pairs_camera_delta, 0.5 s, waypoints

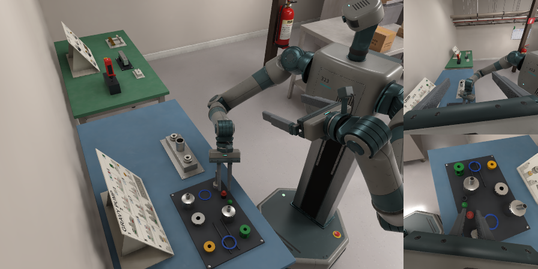R 97 228 1283, 1 98 21, -100 1 -1, 29. L 242 -78 852, -43 -32 85, 88 -38 30, 128. Base. Camera 1076, -1 -76 -65

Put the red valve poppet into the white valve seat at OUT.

R: position x=+0 y=+20 z=+9 rotation rx=+0.0 ry=-0.1 rz=+0.1 | L: position x=+0 y=+0 z=+0 | base forward=+0 left=+0 turn_left=+0.0
